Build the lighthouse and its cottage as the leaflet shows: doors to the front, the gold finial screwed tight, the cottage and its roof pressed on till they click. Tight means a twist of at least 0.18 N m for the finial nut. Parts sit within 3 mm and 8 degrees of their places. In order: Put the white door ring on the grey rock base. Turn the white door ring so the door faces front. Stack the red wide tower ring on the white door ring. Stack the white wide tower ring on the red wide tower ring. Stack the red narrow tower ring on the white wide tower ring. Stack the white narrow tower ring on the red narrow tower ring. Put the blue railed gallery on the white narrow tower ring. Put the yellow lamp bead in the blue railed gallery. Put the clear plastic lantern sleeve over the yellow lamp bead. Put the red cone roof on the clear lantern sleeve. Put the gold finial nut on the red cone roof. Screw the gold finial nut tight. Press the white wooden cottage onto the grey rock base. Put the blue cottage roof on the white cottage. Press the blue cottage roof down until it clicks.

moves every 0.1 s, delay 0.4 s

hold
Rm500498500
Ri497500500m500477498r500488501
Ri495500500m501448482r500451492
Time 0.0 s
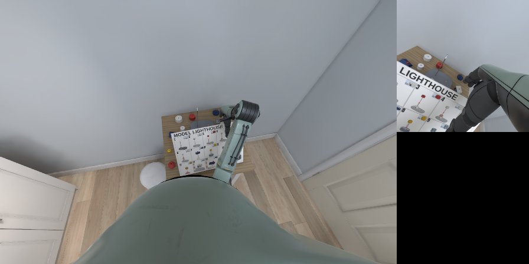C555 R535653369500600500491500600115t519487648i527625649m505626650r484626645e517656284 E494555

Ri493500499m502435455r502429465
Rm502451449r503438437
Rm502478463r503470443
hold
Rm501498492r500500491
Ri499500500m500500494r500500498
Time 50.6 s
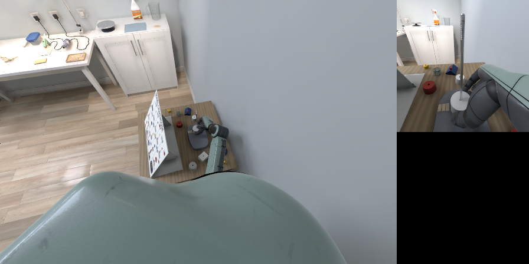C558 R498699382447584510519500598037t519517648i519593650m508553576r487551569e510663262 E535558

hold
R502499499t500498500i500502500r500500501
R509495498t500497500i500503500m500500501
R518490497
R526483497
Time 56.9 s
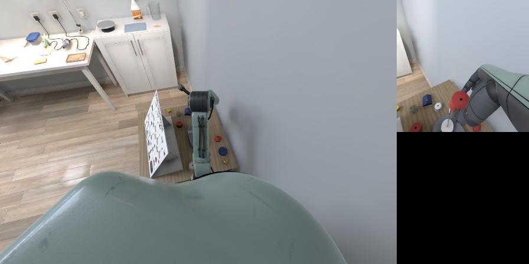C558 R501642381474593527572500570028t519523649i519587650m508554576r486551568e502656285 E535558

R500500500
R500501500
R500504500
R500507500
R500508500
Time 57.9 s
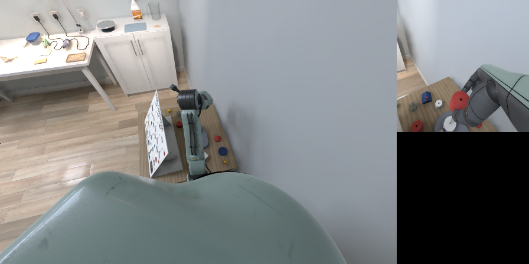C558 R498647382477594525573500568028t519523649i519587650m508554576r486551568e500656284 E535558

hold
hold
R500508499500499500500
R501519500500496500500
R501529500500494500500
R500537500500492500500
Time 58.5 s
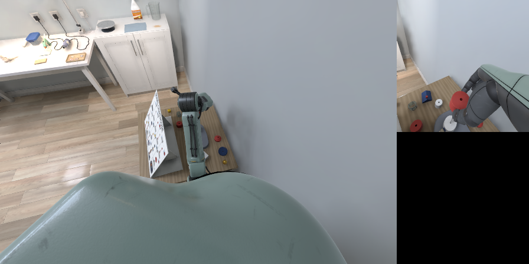C558 R498650382477594525573500568028t519523649i519587650m508554576r486551568e501657282 E535558

R500541500500491500500
R501542500500491501500
R501543500501492501500
R501542500501492500500
R500537500501494500500
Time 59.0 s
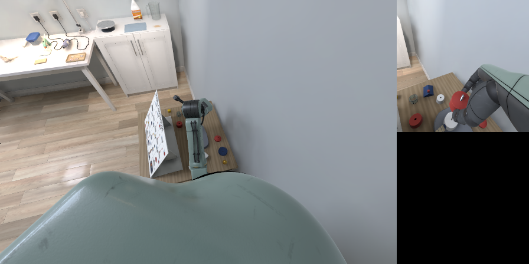C558 R498664382475594522566500575028t519523649i519587650m508554576r486551568e504661272 E535558

R500531500501496500500
R500524500
R500516500
R500508499
hold
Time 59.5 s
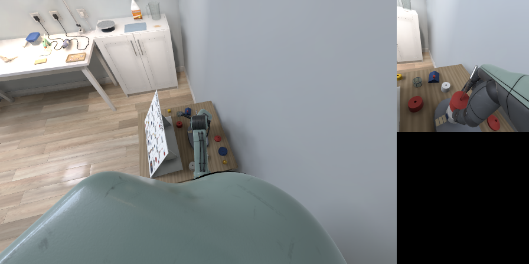C558 R498686382471594518555500584028t519523649i519587650m508554576r486551568e506663262 E535558

R500500500
hold
Rt500510499i501490499r500501500
Rt500503500i500497500r500501500
Rt500499500i500501500r500499500
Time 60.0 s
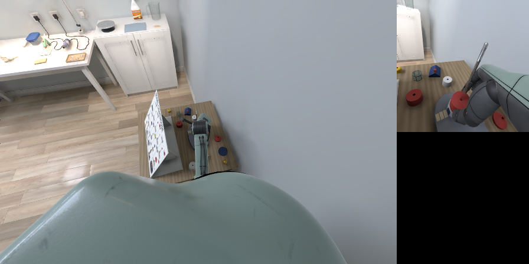C558 R498692382471594519554500584028t519523649i519587650m508554576r486551568e506663261 E535558

Rr500499500
Rt500499500i500501500
Rt500499500
Rt500497500i500503500
hold
Rt500498500m500500501r500500501
Rm500499506r500499506
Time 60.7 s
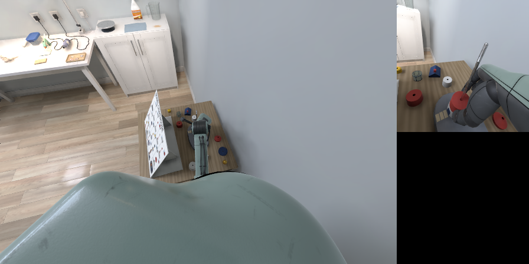C558 R498692382471594519554500584031t519521649i519589650m508554576r487551568e506663261 E535558

Rt500501500m500498509r500497507
Rm500498509r500498508
Rm500500507r500499506
Rr500500505
Rm500501503
R501499499t500499500i500502500
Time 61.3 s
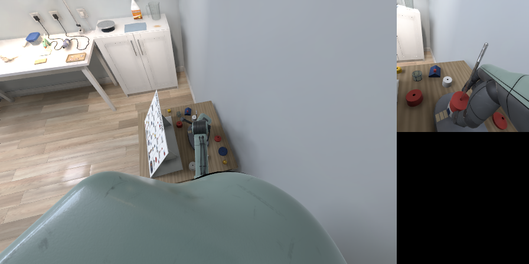C558 R498692382471594519554500584034t519519649i519592650m508552583r487548574e506663261 E535558

R509494494t500497500i500503500
R518487488i500503500
R524483479500496501500
R526484469500490501500
R518490463500482501500t500499500i500501500
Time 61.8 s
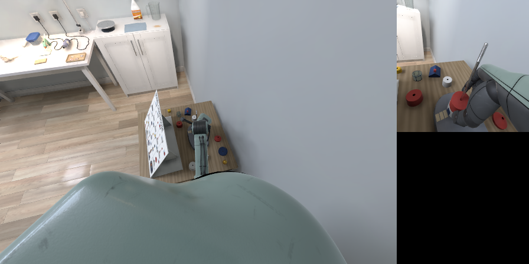C558 R499692381471594518554500584034t519520649i519593650m508552589r487548580e506663260 E535558

R508497460500475501500
R500502459500471501500
R494506459499469501500
R488509459499468501500
R485510459499468501500
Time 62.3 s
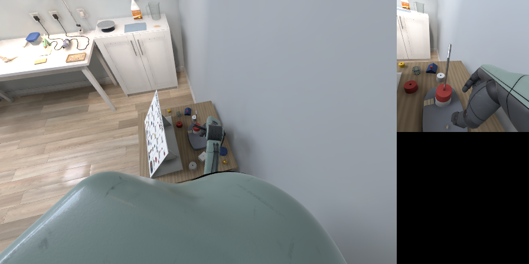C558 R509685366467594513535500593038t519517649i519596650m508552589r487548580e507665249 E535558

R482511460499469501500
R480512461499470501500
R481511466499473501500
R485509472499477501500
R488507479498483501500
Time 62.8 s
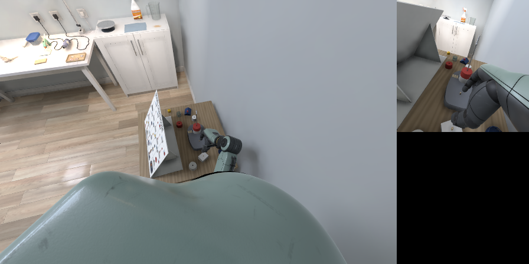C558 R504688342465593492478500597039t519516649i519596650m508552589r487548580e506665242 E535558

R491505485498488501500
R495502492499493501500
hold
R500500499
hold
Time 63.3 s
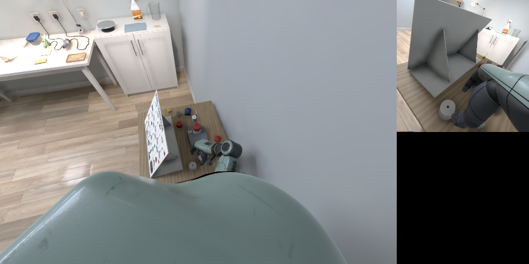C558 R496693326470593478440500580039t519516649i519596650m508552589r487548580e505665240 E535558

R500501500t500501500i500499500
R498507499t501503500i501498500
R496514497t501507500i501494500m500500498r500501498
R495518496t501500500i500499500m500500501r500501500
R495519496t500499500m500500501
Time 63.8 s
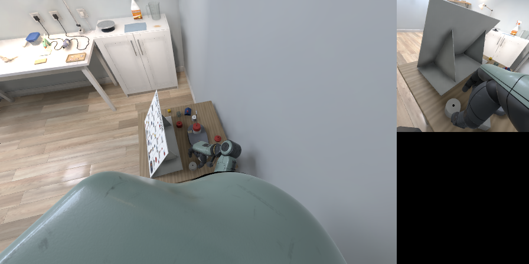C558 R495694324471593476437500577039t519517649i519596650m508552589r487548580e505665240 E535558

R496518496m500500501r500500501
R496515496
R497509498
hold
hold
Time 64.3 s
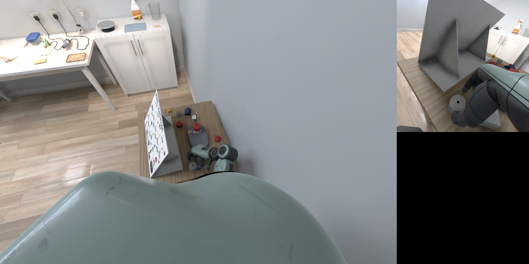C558 R493703322471592476436500577036t520518649i520594650m508552590r487549579e504664235 E535558

Rt500502500i500499500
Rt500505500i500495500
Rt500506500
Rt500505500i500495500
Rt500504500i500495500
Rt500504500i500495500
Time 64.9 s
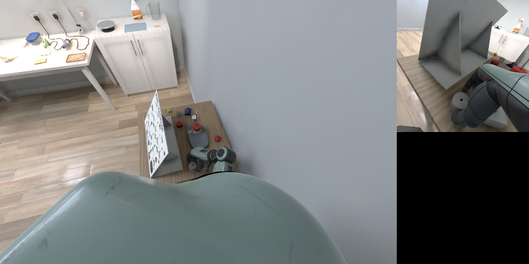C558 R492705322471593476437500577034t519520649i520593650m508552590r487549579e503664234 E535558

Rt500504500i500495500
Rt500502499i500497499
Rt501506499i501493499m500500498r500500498
Rt501511498i502488498m500500496r500500496
Rt501513498
Rt501514497i502487497m500500496r500500497
Ri501487497m500500496r500500497
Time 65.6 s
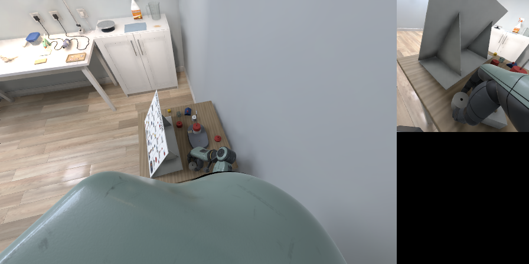C558 R492705322471593476437500577026t520525649i520586650m508552589r487549579e503664234 E535558

Rm500500496r500500497
Rm500500496r500500497
Rm500500496r500501497
R500491500
R500480500m500500497r500501497
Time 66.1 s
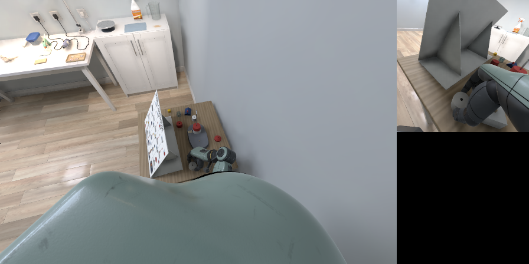C558 R492705322471593476437500577024t520526648i520585650m508552582r487549574e503664234 E535558

R501468506500503500500
R502460513499506500500m500501498r500501497
R503458521499510500500
R503460528499514501500
R504461531500518501500
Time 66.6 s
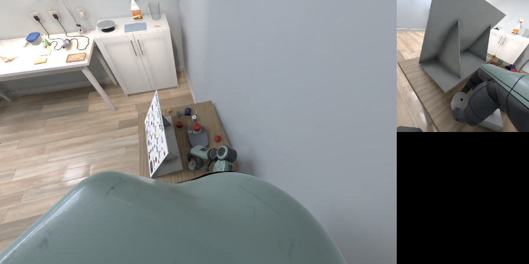C558 R492697323470593477438500579024t520526648i520585650m508552578r487550569e504665236 E535558

R504461531500521500500
R504461531500523500500
R504462531501523500500
R504463531501522500500
R504464532500519500500
